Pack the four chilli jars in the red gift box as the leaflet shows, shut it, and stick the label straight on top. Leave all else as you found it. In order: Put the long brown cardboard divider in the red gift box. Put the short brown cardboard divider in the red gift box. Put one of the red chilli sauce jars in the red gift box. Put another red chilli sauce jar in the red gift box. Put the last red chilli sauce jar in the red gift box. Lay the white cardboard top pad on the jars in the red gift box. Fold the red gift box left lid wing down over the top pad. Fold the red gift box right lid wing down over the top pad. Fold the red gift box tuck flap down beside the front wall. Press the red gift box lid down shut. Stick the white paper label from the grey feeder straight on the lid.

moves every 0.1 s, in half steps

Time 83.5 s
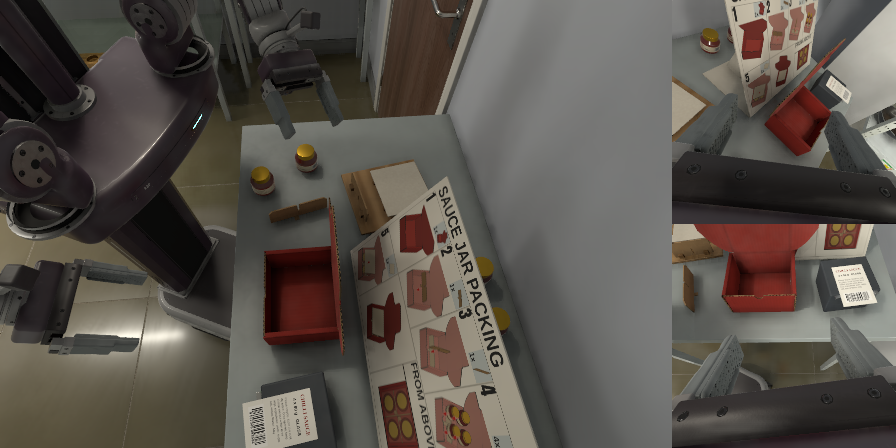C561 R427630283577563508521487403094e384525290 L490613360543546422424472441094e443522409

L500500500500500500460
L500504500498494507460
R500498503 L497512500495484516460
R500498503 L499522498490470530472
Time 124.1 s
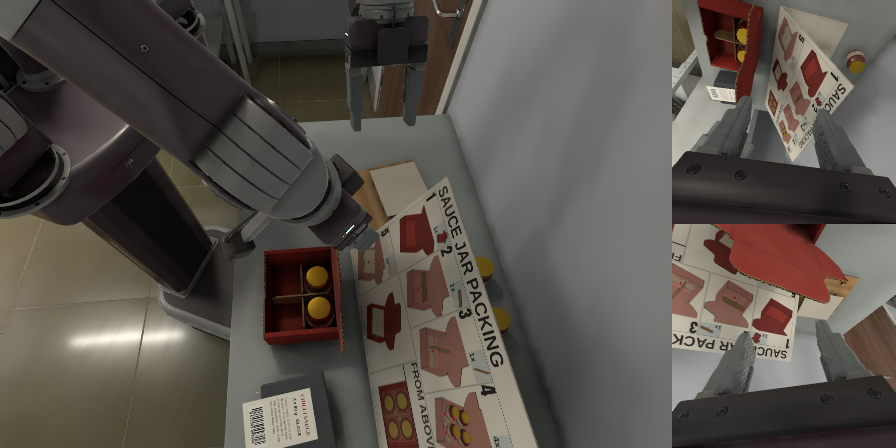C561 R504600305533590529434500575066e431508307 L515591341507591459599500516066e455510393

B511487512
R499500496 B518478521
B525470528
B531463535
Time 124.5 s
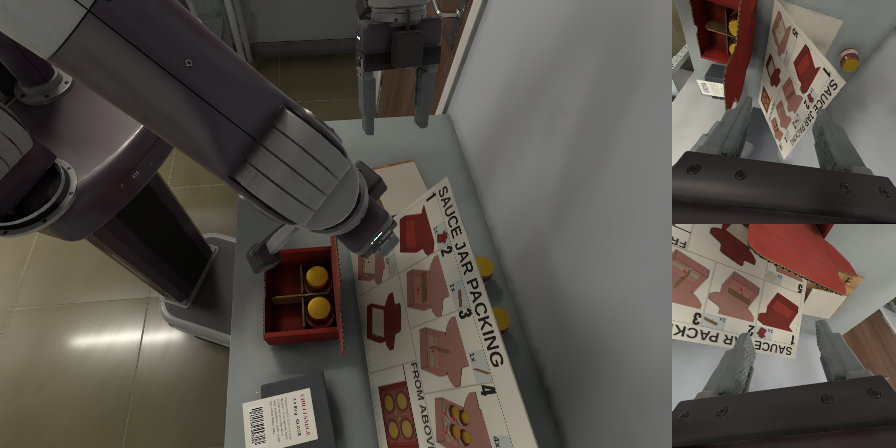C561 R511599302532590530430501571066e439508299 L521591339509591459598500522066e458511386

B537458540
B541454545
B544451548
B545449550
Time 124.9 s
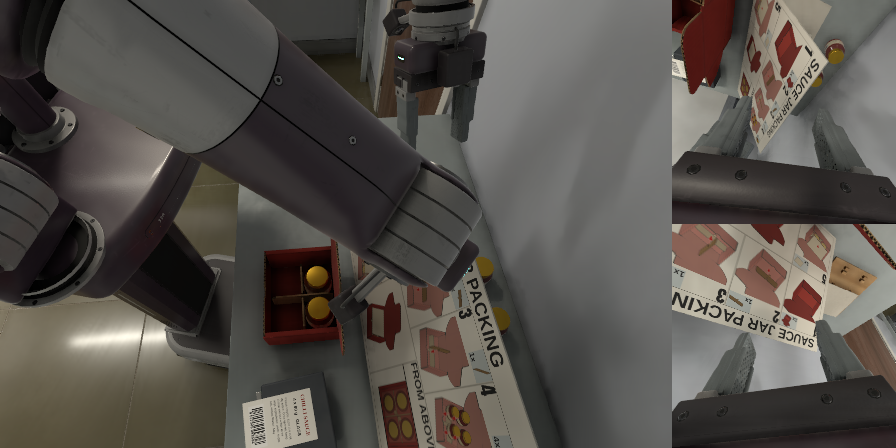C561 R530600295527590534421500562066e458508283 L535591332514591461594500534066e466511372

B545448550
B544450548
B542452546
B539456542
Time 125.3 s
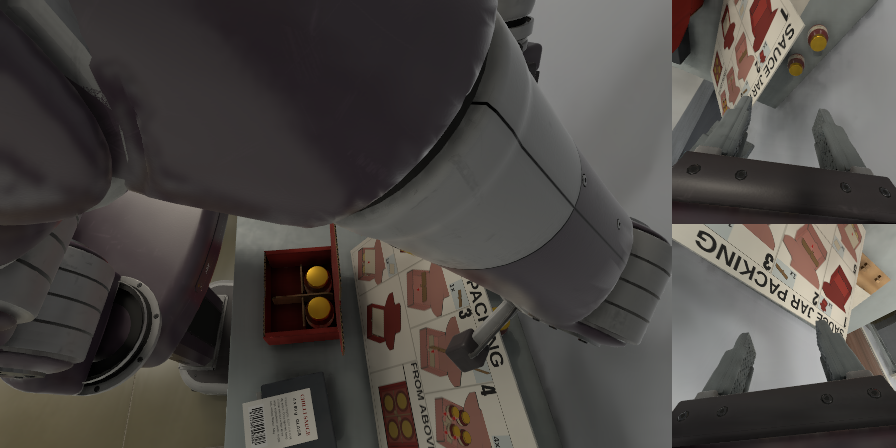C561 R551600289522590538413500550066e481508268 L551591327520591463588500547066e476510357

B534461537
B528468531
B521475524
B514483516
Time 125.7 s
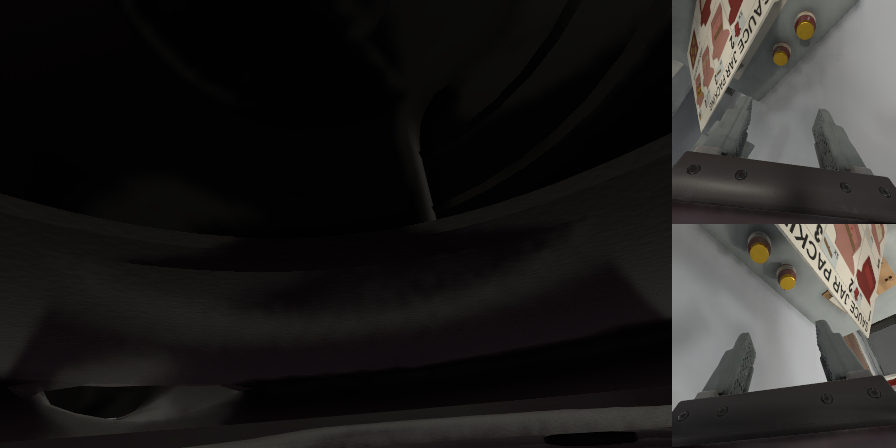C561 R566600288518590540409500542066e498508260 L562591325523591465583500555066e484510349

B507491508
hold
hold
hold
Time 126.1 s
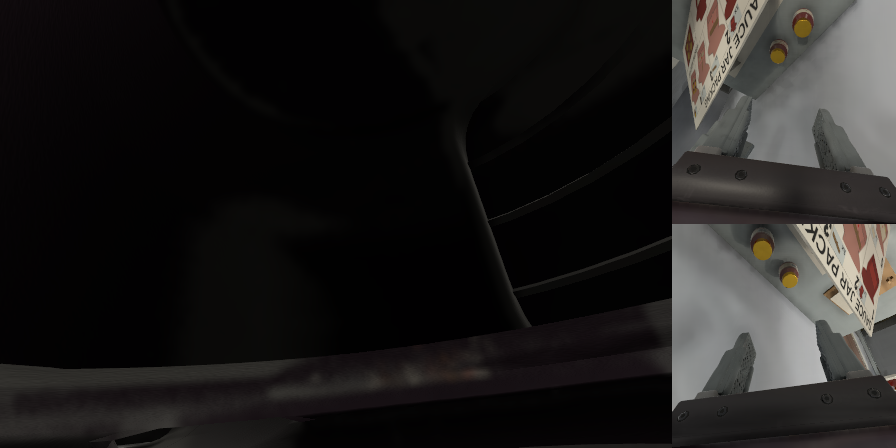C561 R567599288518590540408500540066e500508259 L563591325524591466582500557066e486510347

hold
hold
hold
hold
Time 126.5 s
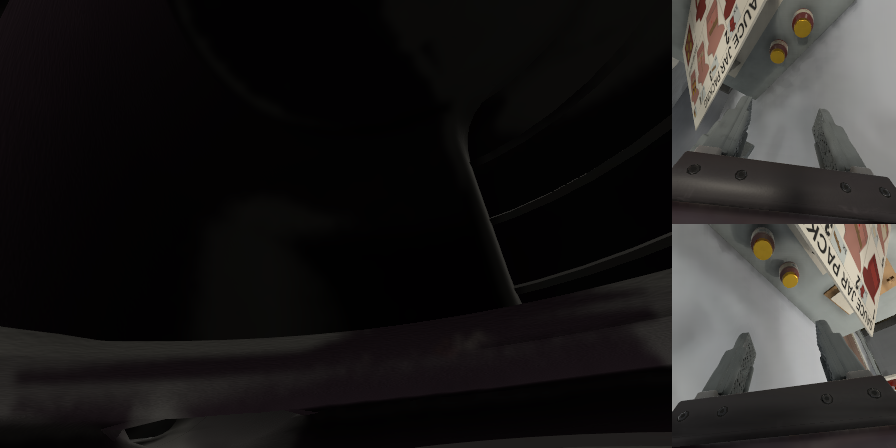C561 R568600288518590540408500540066e501508259 L563591325524591466583500556066e486511347

hold
R506514498495490504496 L504522499501504502496
R518534494489482508500 L512552496503508500500
R530564497487476510500 L522586493504512502500
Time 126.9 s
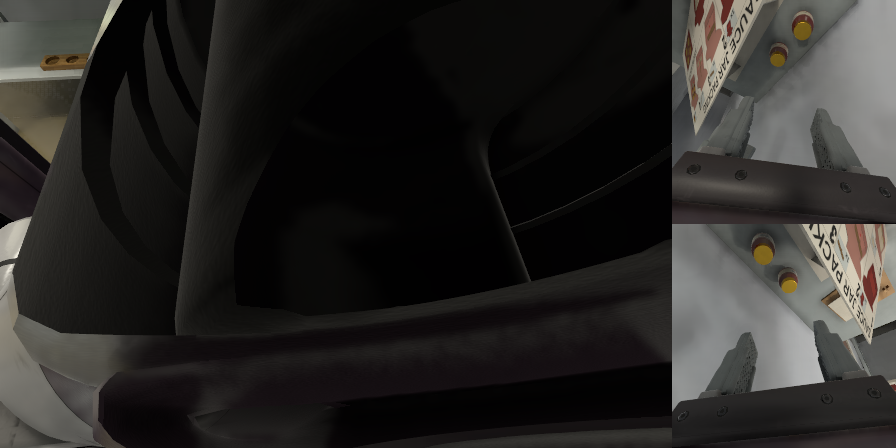C561 R569603287512592538406499534062e505512260 L564596325522591466584500554062e490513347

R534586505489474508500 L528608491505514504500
R527604509491478504500 L527624492505516504500
R517614512496482501500 L522630493504514502500
R510620510500486497500 L520630493504514499500
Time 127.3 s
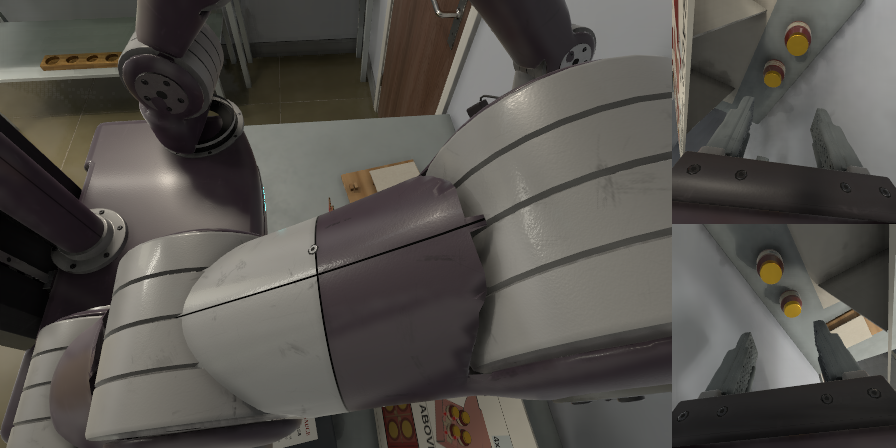C561 R576624289502594533402495518062e520527263 L571621323515593467589501545062e504528345

R509620508501488494500 L518630494504512499500
R508614507498488494500 L518626494504512499500
R509604506498490494500 L516616495504510499500
R505582504500492493500 L512590496503506498500
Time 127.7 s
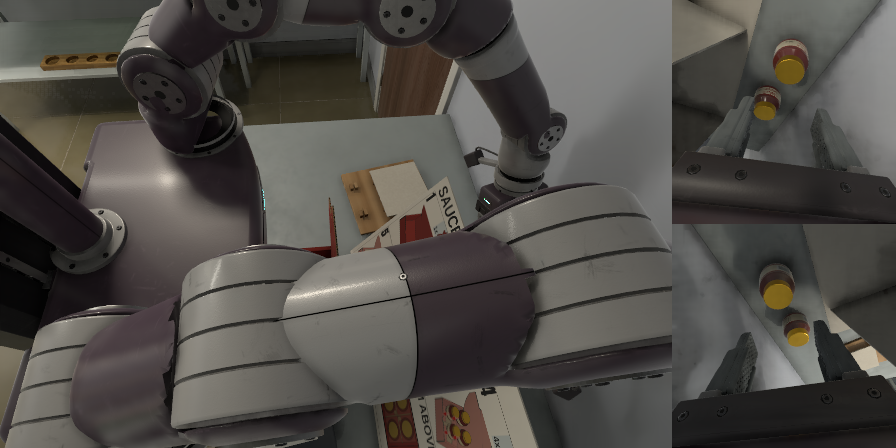C561 R578649291501595532400498509062e529545265 L575648322511594469593501536062e515549344

R501554502501494494500 L508562497502504499500
R498524501 L500530497
R497506500 L497508500
hold
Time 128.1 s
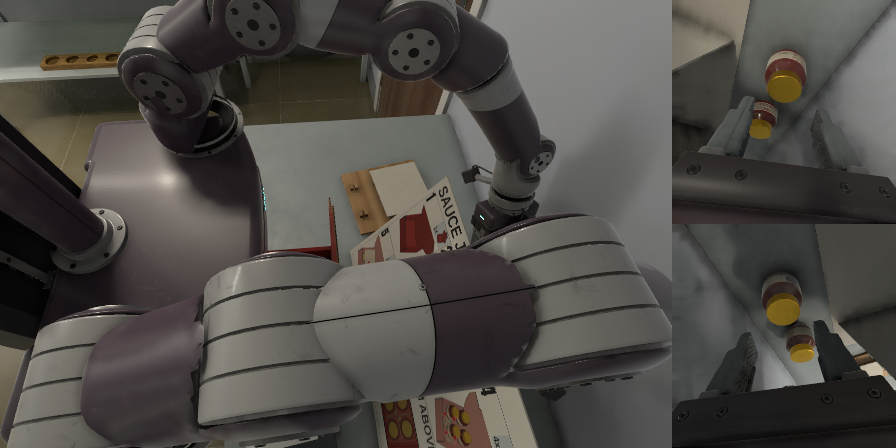C561 R579656291502594533400500506062e530551266 L576656321511595469594501535062e518556343

hold
hold
hold
L498498501
L498498501
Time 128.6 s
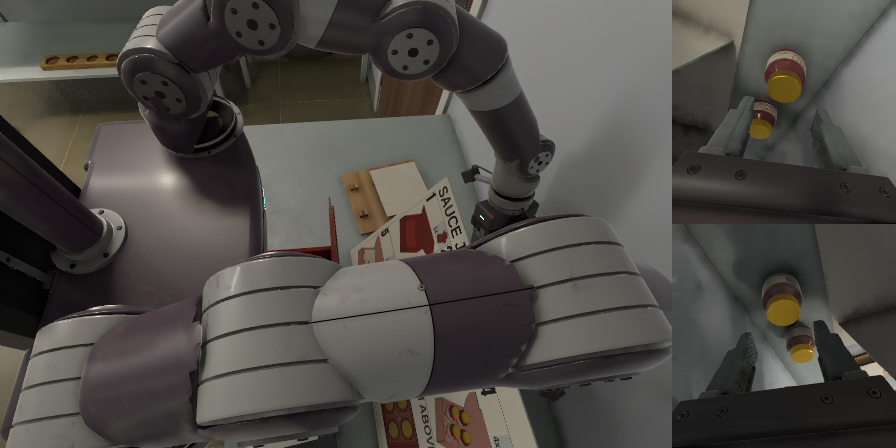C561 R579656291502594533400500506062e530551265 L577656322511594469594500535062e518556343

hold
L498498501
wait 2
R498514507 L496514495
R497532512 L497530490
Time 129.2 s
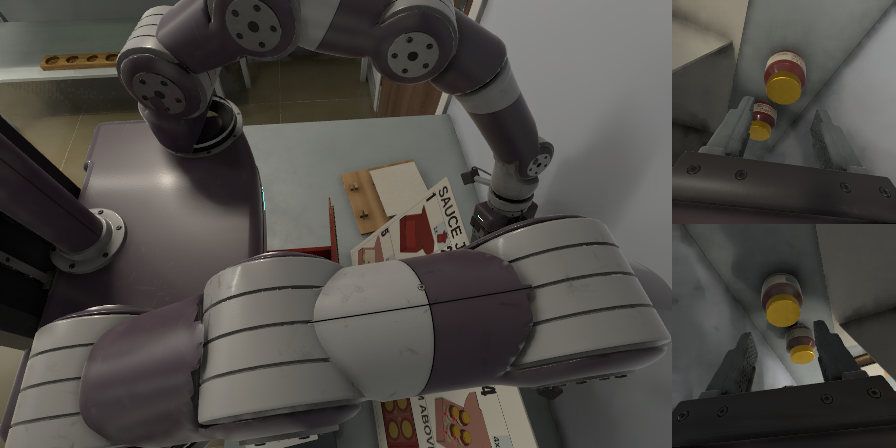C561 R579658292502594533400500506062e531552266 L576659321511595469594500535062e518557343

R497546515 L497542487
R499548516 L499544488
R500542513499500498500 L498540491
R499530508 L500528493
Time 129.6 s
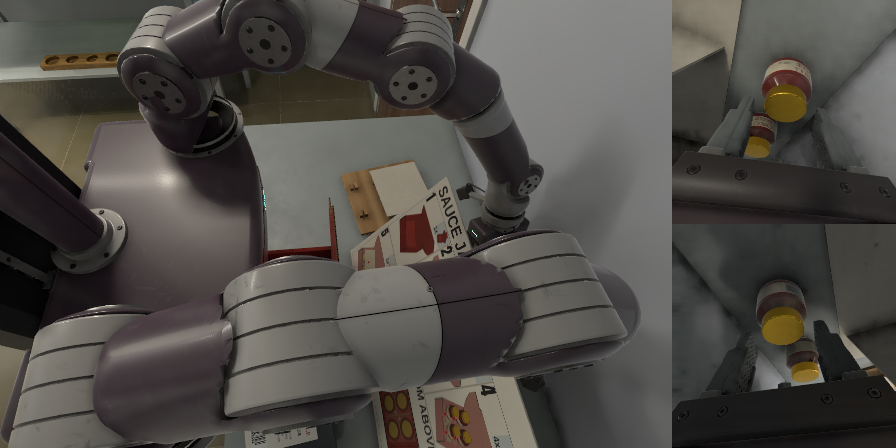C561 R579668294502595532400500506062e532560268 L577668319511595469594500535062e519565341

R498514504 L498514497
hold
L497498500
R497498500500500500460 L497498500500500500460
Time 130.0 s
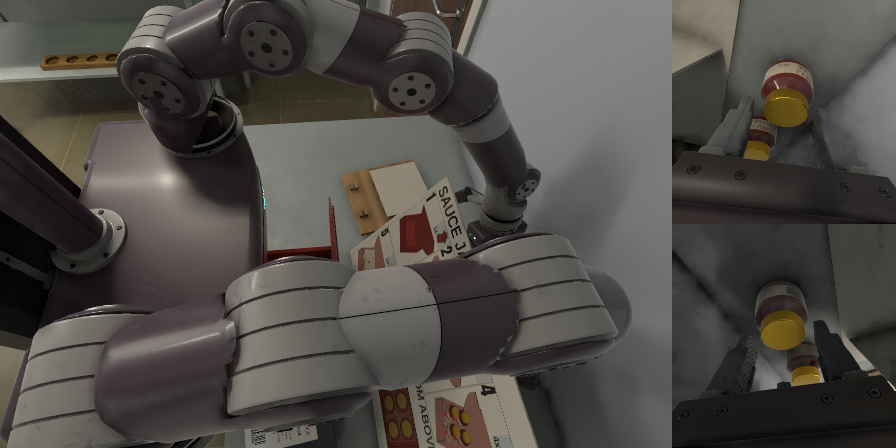C561 R579669295502595532400500506062e533562269 L577669318511594469594500535061e520567341

R498498501500500500460 L497500500500500500460
R498500501500500500460 L499500498500500500460
R498498501500500500490 L497500500500500500490
R497498500500500500490 L497500500502500499490
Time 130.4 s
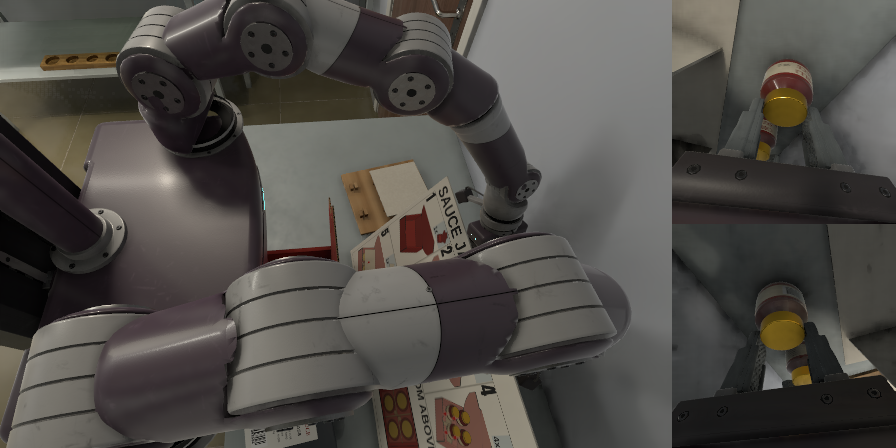C561 R579670295502595532400500506043e533562269 L577669318511595469594500535043e520567341

R497498500500500500490 L497500500502500499490
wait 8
R497498500
hold
hold
R497476500500502500500 L498474501499500498500
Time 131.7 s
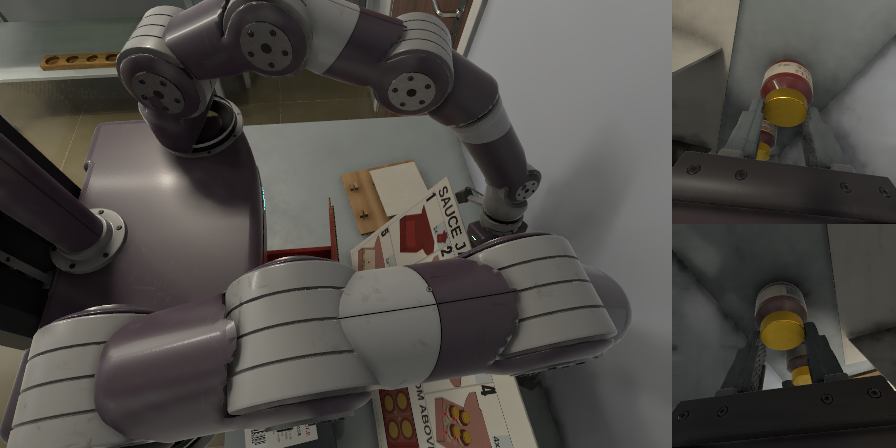C561 R579669295502595532400500506043e533562269 L577669318511595470594500535043e520567341

R496450498502504499500 L496444501
R496416498502504499500 L492406503498496497500
R489394496503506500500 L485380504498492497500
R485378494503506500500 L481366505496488495500
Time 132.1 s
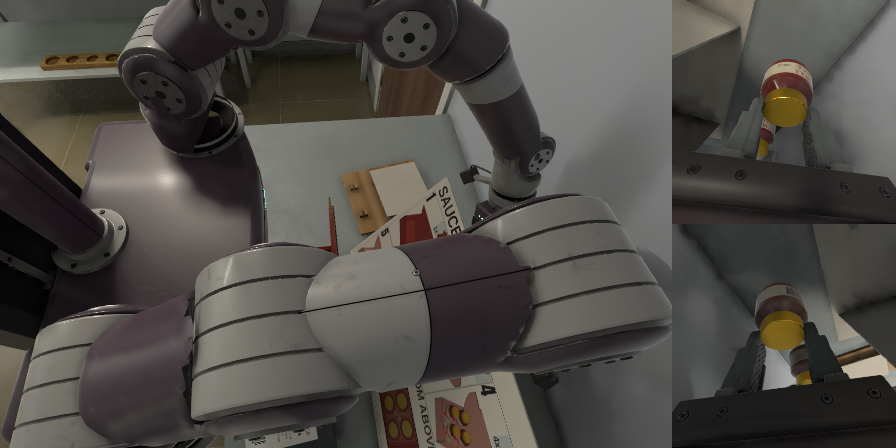C561 R578652294504594534401500511043e529549267 L575649319515594469592498539043e516551342

R485376494503508500500 L478362507495488496500
R485374494503508500500 L476362508493486498500
R484374492503508500500 L476362508492482499500
R483374491506510501500 L476364508490478497500
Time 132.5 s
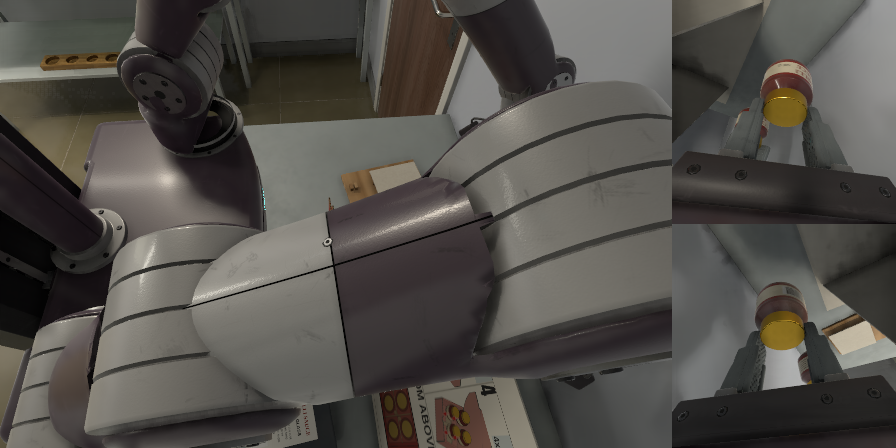C561 R575626292507593535401501517043e520529265 L570621321522592466587498550043e504529344

R480374490506512501500 L472364509490476497500
R476376488507516500500 L468368511489474496500
R472380486509522498500 L468378511488472494500
R469394483512532496500 L473406511491476494500
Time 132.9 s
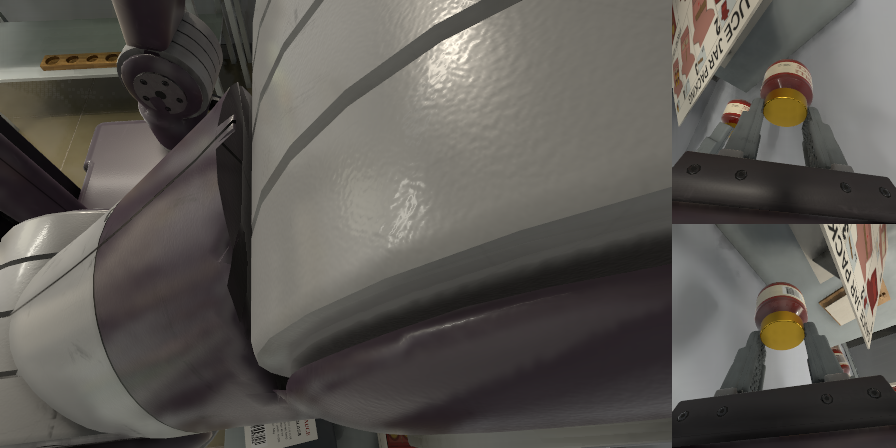C561 R571603290512591539404500528043e506513261 L565598323531588464577499564043e487513346

R471414479514540495500 L479436509495484496500
R479440479512536496500 L488468504496492498500
R488460481509526496500 L496488501
R496480488506514498500
